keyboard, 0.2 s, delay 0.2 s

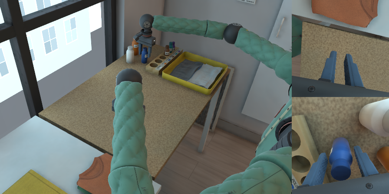R 43 821 1478, 0 100 0, -85 0 52, 52. L -23 709 713, 0 100 0, -85 0 52, 16. Base. Camera 1661, 4 62 79, 100 -6 0

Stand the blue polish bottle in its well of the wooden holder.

R> x8
